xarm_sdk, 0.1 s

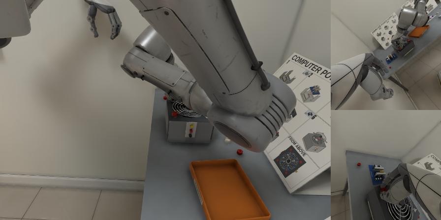R 545 -61 108, 4 -1 -100, 99 -13 4, 8, tips 16 37 134, 26 62 135, 6 61 135, -11 45 62. L 502 257 270, 0 0 -100, -56 83 0, 49, tips 13 -18 134, 25 -84 135, 6 -84 135, -11 -84 131. Base. Camera -1 -447 438, 69 52 -50, 63 -77 7
right.set_servo_cartesian([544.9, -61.1, 108.2, 177.5, 0.0, 82.3])
right.set_gripper_position(67)
right.move_thumb(16.4, 37.2, 134.1)
right.move_index(25.7, 62.2, 135.3)
right.move_middle(6.0, 61.1, 134.7)
right.move_ring(-10.6, 44.5, 61.9)
left.set_servo_cartesian([502.1, 257.4, 269.9, -179.8, -0.2, -146.1])
left.set_gripper_position(403)
left.move_thumb(13.3, -18.5, 134.0)
left.move_index(24.8, -83.9, 135.5)
left.move_middle(6.4, -83.8, 135.2)
left.move_ring(-11.3, -84.4, 131.3)
base.move(0.0, 0.0, 0.0)

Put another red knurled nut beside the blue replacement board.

right.set_servo_cartesian([545.2, -60.9, 109.3, 177.5, 0.1, 89.1])
right.set_gripper_position(0)
right.move_thumb(17.4, 57.2, 127.1)
right.move_index(23.7, 53.0, 132.1)
right.move_middle(5.9, 53.6, 131.3)
right.move_ring(-10.6, 44.9, 61.3)
left.set_servo_cartesian([502.1, 257.3, 269.9, -179.8, -0.2, -146.1])
left.set_gripper_position(405)
left.move_thumb(13.1, -18.2, 134.0)
left.move_index(24.7, -83.9, 135.2)
left.move_middle(6.8, -83.8, 135.3)
left.move_ring(-11.3, -83.9, 131.3)
base.move(0.1, 0.0, 0.0)
